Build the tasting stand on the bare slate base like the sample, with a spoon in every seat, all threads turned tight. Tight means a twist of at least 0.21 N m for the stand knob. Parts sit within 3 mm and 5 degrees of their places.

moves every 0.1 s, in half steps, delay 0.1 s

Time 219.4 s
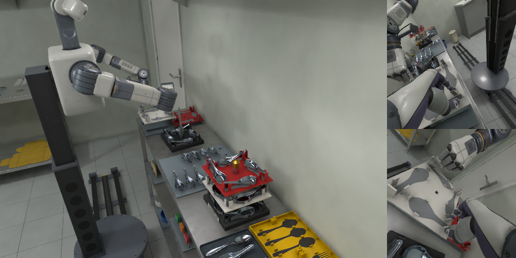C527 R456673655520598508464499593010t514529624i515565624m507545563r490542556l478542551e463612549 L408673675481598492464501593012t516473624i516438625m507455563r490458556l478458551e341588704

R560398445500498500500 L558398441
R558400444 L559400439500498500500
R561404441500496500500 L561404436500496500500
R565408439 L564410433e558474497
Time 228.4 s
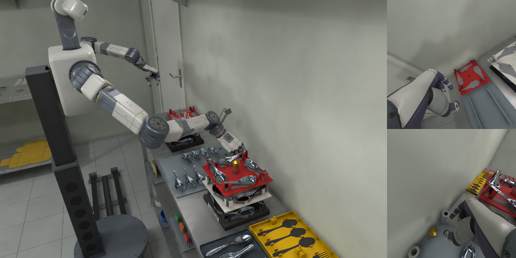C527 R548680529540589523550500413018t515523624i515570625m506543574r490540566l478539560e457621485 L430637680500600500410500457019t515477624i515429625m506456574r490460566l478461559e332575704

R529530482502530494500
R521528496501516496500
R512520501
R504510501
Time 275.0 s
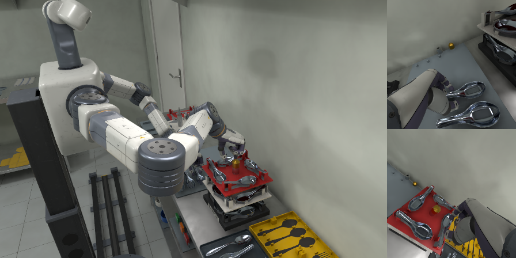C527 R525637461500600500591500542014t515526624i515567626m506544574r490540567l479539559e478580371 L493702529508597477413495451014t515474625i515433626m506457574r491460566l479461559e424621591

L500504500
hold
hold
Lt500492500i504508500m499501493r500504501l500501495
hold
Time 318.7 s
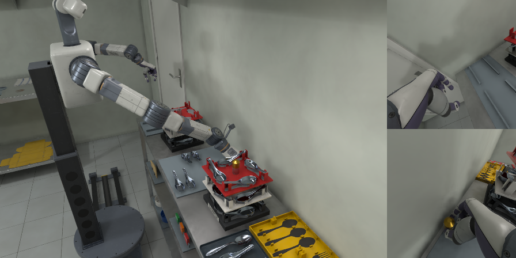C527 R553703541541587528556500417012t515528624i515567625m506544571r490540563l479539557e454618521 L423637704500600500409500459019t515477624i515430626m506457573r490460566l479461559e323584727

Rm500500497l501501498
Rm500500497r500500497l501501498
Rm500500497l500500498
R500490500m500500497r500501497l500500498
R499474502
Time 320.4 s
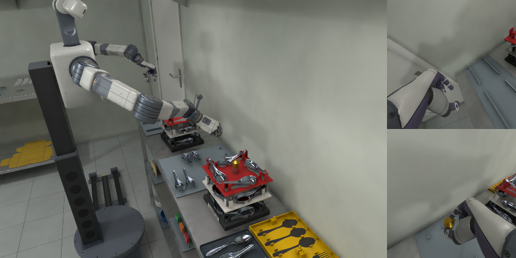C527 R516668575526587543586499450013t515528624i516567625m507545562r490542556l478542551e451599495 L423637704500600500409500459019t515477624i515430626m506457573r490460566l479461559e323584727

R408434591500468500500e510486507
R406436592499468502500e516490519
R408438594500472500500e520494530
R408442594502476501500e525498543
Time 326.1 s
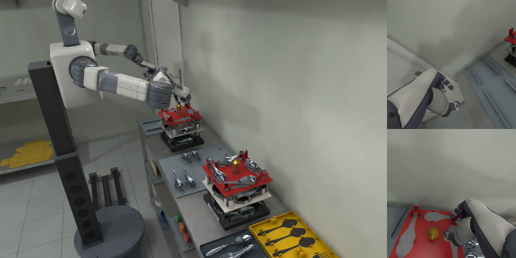C527 R481644613498595532600500508020t515522624i515572625m507543574r490540566l478539559e461592512 L423637704500600500409500459019t515477624i515430626m506457573r490460566l479461559e323584727

R566522499469456492500e510476517
R538528499482472494500
R518528499491486496500
R504520498
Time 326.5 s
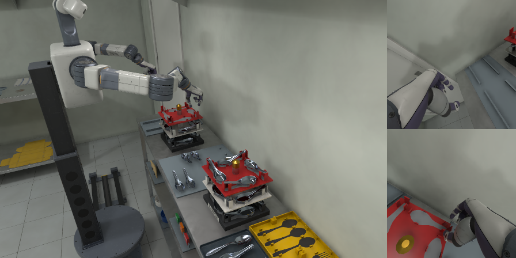C527 R495648612495599509593501538020t515522624i515572625m507543574r490540566l478539559e463587516 L423637704500600500409500459019t515477624i515430626m506457573r490460566l479461559e323584727

hold
hold
hold
hold
R500510500501500498500
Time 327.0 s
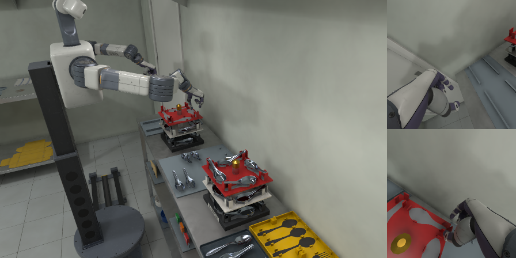C527 R496650612496600508592500540020t515522624i515572625m507543574r490540566l478539559e463588516 L423637704500600500409500459019t515477624i515430626m506457573r490460566l479461559e323584727

R500520500
R500530500
R500532500
R500528500
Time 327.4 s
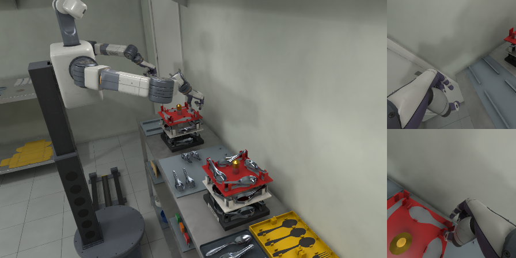C527 R496655612497600509592500540020t515522624i515572625m507543574r490540566l478539559e463591516 L423637704500600500409500459019t515477624i515430626m506457573r490460566l479461559e323584727

R498520499
R498510499
R500504500
hold
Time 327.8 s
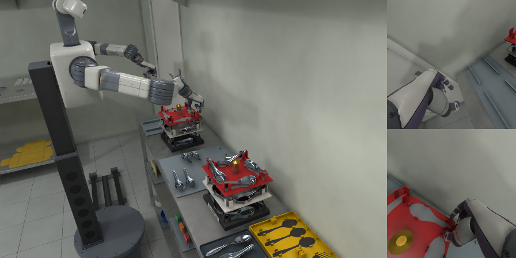C527 R496658612497600509592500540020t515522624i515572625m507543574r490540566l478539559e463592516 L423637704500600500409500459019t515477624i515430626m506457573r490460566l479461559e323584727

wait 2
Rt500504500i500496500
hold
Ri500495500
Rt500503500i500495500
Ri500495500
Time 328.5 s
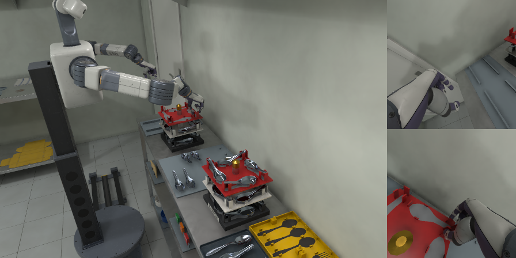C527 R496658612497600509592500540015t515526624i515568625m507543574r490540566l478539559e463592517 L423637704500600500409500459019t515477624i515430626m506457573r490460566l479461559e323584727

Rt500503500i501495500
Rt500499500i500499500
Rt500506499i501493498m499500499r500500499l501500499
Rt501512497i502487496m500500497r500500497l501500497
Rt502517495i503484494
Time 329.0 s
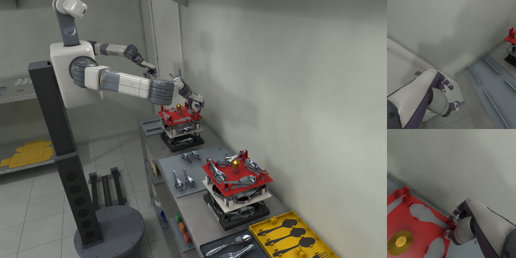C527 R496658612497600509592500540012t515527624i515564625m506543574r490540566l479539559e463592517 L423637704500600500409500459019t515477624i515430626m506457573r490460566l479461559e323584727

Rm500500497r500500497
Rt501516496i502484495m500500497r500500497l500500498
Rm500500497l501500498
Rm500500497r500500497l501501498
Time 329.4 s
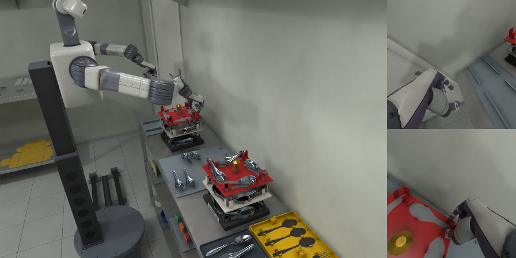C527 R496658612497600509592500540010t516528624i516563625m507543570r490540562l479539556e463592517 L423637704500600500409500459019t515477624i515430626m506457573r490460566l479461559e323584727

Rm500500497r500500497l500501498
hold
R502500504500494500500m500500497r500501497l500500498
R504500508500490500500
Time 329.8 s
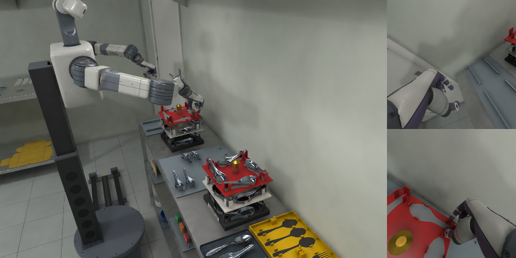C527 R496658612497600509591500541010t515528624i515563625m507544566r490540558l479540553e463592517 L423637704500600500409500459019t515477624i515430626m506457573r490460566l479461559e323584727

R504500508500490500500m500501497l500501498
hold
Rr499501499
hold
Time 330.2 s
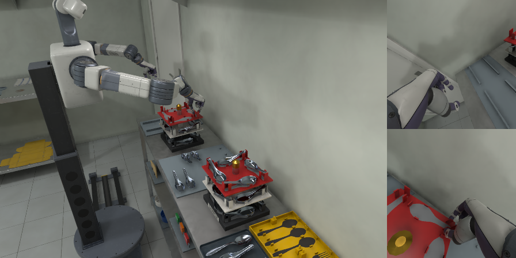C527 R496658613496600508590500545011t515528624i515563625m507544563r490542556l478541551e463592517 L423637704500600500409500459019t515477624i515430626m506457573r490460566l479461559e323584727

hold
hold
R500500503
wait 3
Rt501512497i502488497r500501499
Rt501504499i501496499r500501500
Rt500499500i500501500r500499500
Rt500497500i500503500r500499500
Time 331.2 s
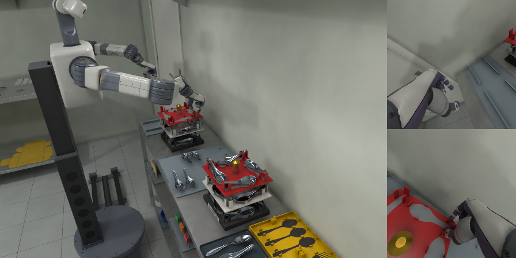C527 R496658613496600508590500545011t515528624i515564625m507544563r490542556l478541551e463592517 L423637704500600500409500459019t515477624i515430626m506457573r490460566l479461559e323584727

Rt500495500i500504500
hold
Rt500498500i500503500m500499503r500499502l500499501
Rm500500506r500499504l501497503
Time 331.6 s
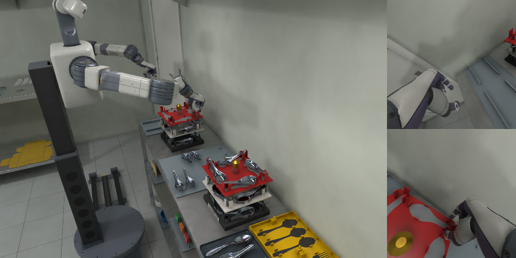C527 R496658613496600508590500545018t515523624i515568626m507544563r490541556l478541551e463592517 L423637704500600500409500459019t515477624i515430626m506457573r490460566l479461559e323584727

Rm500498507l500498505
Ri500501500m500500506r500500506
R500494500m500500502l500500503
R500476500m500500502r500500504
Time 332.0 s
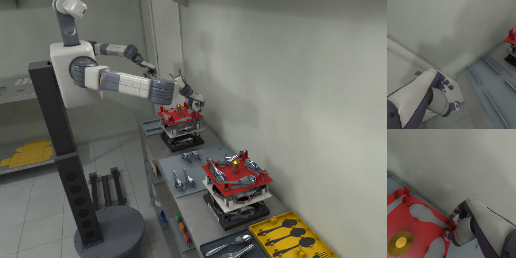C527 R496658613496600508590500545018t515523624i515570626m507543570r490540561l478539555e463592517 L423637704500600500409500459019t515477624i515430626m506457573r490460566l479461559e323584727

R501456498m499500502l501500502
R500448500500498500500r500500502e504468495
R498452499m500500502l501500502e502474494
R500470500m500501502e501484498
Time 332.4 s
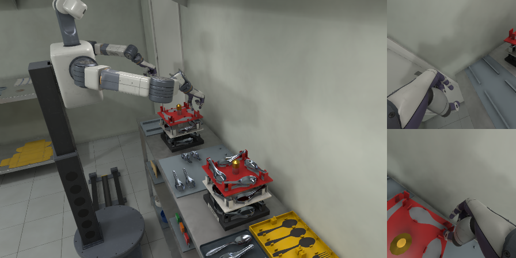C527 R496650613496600508589500545019t515523624i515571626m506543573r490540565l479539558e463587516 L423637704500600500409500459019t515477624i515430626m506457573r490460566l479461559e323584727

R500488500l500500501
hold
hold
hold
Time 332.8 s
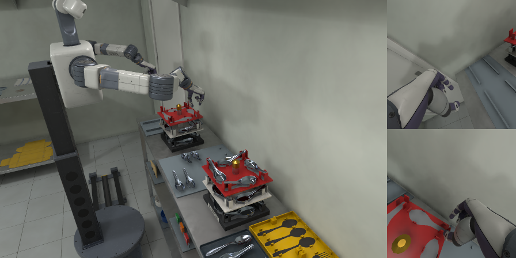C527 R496647613496600508589500545019t515523624i515571626m506544574r490540566l479539559e463587516 L423637704500600500409500459019t515477624i515430626m506457573r490460566l479461559e323584727

Rt500499501i500501501m500500501
Rt500492502i500510502m500501512r500500503l500500501
Rt500479502i501519502m499509532r499501525l502496512
Rt500471499i502528498m497537546r497525550l499510539
Rt500473497i504524497m498559537r495552551l494542547
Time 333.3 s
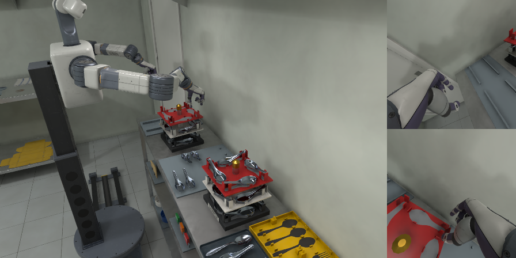C527 R496647613496600508589500545052t515504626i516590628m505553607r489541593l480535575e463587516 L423637704500600500409500459019t515477624i515430626m506457573r490460566l479461559e323584727

Ri504516496m499552518r498563529l491563530
Ri504507498r500544507l494551507
Rm500510499r502518498l499527495
Rr501507499l501510496
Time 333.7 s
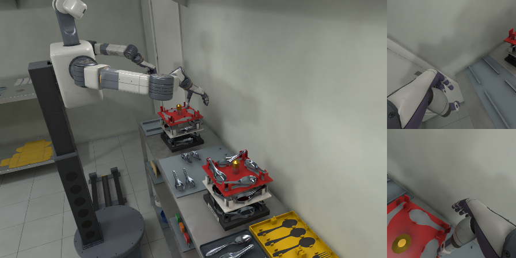C527 R496647613496600508589500545096t515488623i521606624m504605625r487604622l472598606e463587516 L423637704500600500409500459019t515477624i515430626m506457573r490460566l479461559e323584727

Rl500506497
Rl500504498
hold
hold
R484494505502498501500t500511501i500490501m500492500r500493500l500495503
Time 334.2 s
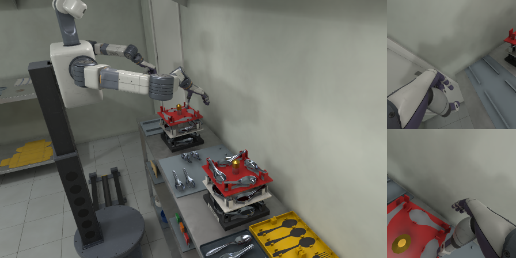C527 R496647613496600508589500545096t515488623i521606624m504606625r488607622l472604602e463587516 L423637704500600500409500459019t515477624i515430626m506457573r490460566l479461559e323584727

R462488511506494502500t500516501i500483501m500487500r500488500l500491505
R429476522511490506500t500515501i500484501m500487500r500489500l500491505
R406470530516486509500t500512500i500486500m500487500r500489500l501490504
R399472532516484509500t500513500i500487500m500488500r500489500l501489503e499496492
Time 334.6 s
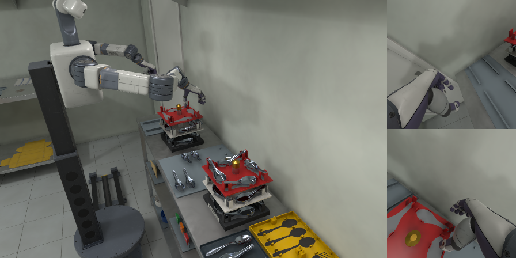C527 R487644616493599513587499549072t515503624i521589625m504593625r488595622l472595607e463587514 L423637704500600500409500459019t515477624i515430626m506457573r490460566l479461559e323584727

R413484527513486510500t500511500i500494500m500488500r500489500l500488501e500502497
R444504518508490506500t500505500i500495500m500495500r500489500l499492500e500506500
R472520511t500503500m500495500r500495500
R493520502503498502500t500501500i500498500m501500500r500495500
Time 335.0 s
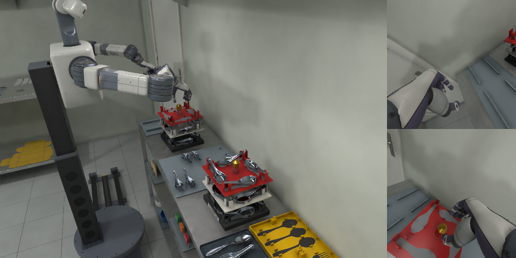C527 R473641621488597519583499556051t515514624i521580625m504581625r488583622l473581610e463587514 L423637704500600500409500459019t515477624i515430626m506457573r490460566l479461559e323584727

R500510500502500501500t500507499i500496500m500498500
Rt500502500i500498500
Rt501508499i500495500m500497500
Rt500498500i500501500
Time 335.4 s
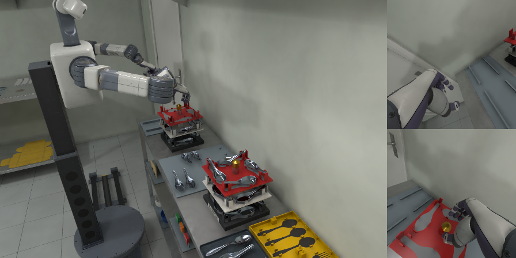C527 R472644621487597520583499556044t515518624i521576625m504579625r488578622l472580610e463589514 L423637704500600500409500459019t515477624i515430626m506457573r490460566l479461559e323584727

Ri500502500
hold
hold
hold
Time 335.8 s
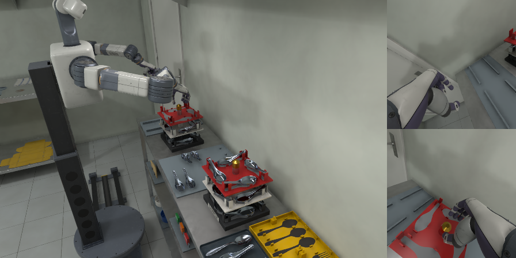C527 R472644621487597520583500556045t515517624i521577625m504577625r488578622l472580610e463589514 L423637704500600500409500459019t515477624i515430626m506457573r490460566l479461559e323584727

R500500500500480500500
R500502500499458502500
R503504500499440502500e500470490
R503504502500432500500
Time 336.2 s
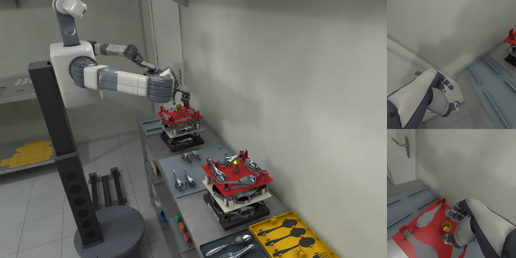C527 R471645621483597517572500570045t515517624i521577625m504577625r488578622l472580610e462588513 L423637704500600500409500459019t515477624i515430626m506457573r490460566l479461559e323584727

R503504502500428500500
R502506504500426500500
R502508504502426501500
R501510506503424500500e503550532
